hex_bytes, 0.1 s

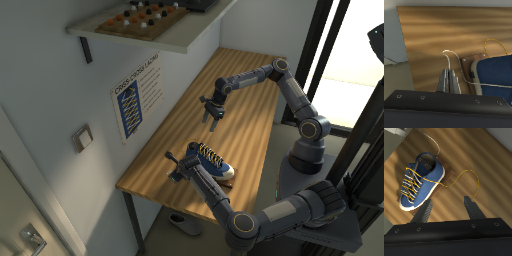R 86 830 994, -30 94 -15, -44 1 90, 70. L -69 925 754, -29 82 49, 65 -21 73, 3. Base. Camera 1047, 0 65 76, 100 0 0

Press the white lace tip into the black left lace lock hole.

87678B7F48158087AF5C482F84F7CB78B8AA862F85800800800
